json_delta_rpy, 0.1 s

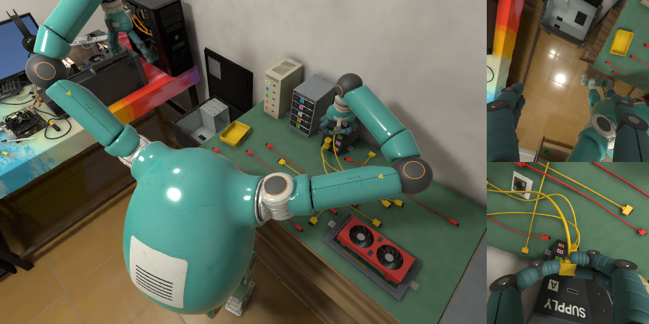R 471 -318 981, 18 -1 -98, -14 99 -3, 14, tips 0 -18 130, 12 10 130, -12 16 132. L 329 389 1221, 0 0 -100, 0 -100 0, 126, tips 0 75 145, 12 -74 147, -12 -74 147. Base. Camera -296 -333 1722, 55 28 -79, 41 -91 -4

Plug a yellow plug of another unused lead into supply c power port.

{"right": {"position": {"x": 0.5, "y": 6.6, "z": -12.1}, "rotation": {"roll": -0.1, "pitch": 0.0, "yaw": -3.8}, "grip": 0.00}}
